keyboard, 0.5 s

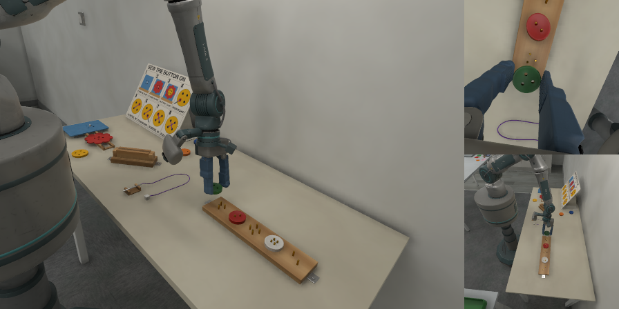R -24 474 682, 9 97 -23, -71 -10 -70, 48. Base. Camera 552, 4 46 89, 100 -9 0

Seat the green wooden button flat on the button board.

> d24 f18 s23 x10
